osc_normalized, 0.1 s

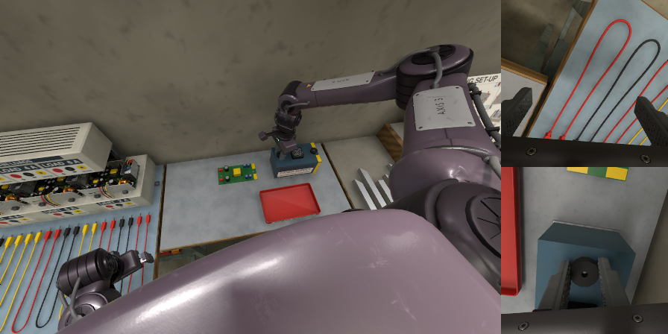R 488 -321 120, 0 0 -100, 100 0 0, 28. L 278 290 132, 10 15 -98, -18 97 13, 110. Base. Camera 118 -27 746, 49 -21 -85, -39 -92 0

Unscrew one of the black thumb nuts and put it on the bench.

[0.000, -0.001, 0.012, -0.008, 0.004, 0.020, 0.66, 0.000, 0.000, 0.000, 0.000, 0.000, 0.000, -1.00, 0.000, 0.000, 0.000]
